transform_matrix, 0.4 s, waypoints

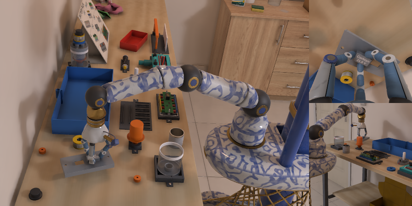R 668 200 67, 2 2 -100, 93 36 3, 26, tips 0 -21 145, 18 10 145, -18 10 145. Base. Camera 574 1213 994, -8 -83 -56, -100 3 9
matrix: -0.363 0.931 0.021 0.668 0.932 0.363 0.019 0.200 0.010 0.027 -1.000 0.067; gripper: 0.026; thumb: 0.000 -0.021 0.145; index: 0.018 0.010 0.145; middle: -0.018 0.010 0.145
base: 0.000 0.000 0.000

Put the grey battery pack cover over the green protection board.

matrix: -0.135 0.957 0.255 0.652 0.990 0.117 0.083 0.178 0.050 0.264 -0.963 0.164; gripper: 0.011; thumb: 0.000 -0.008 0.139; index: 0.000 0.001 0.135; middle: 0.000 0.001 0.135
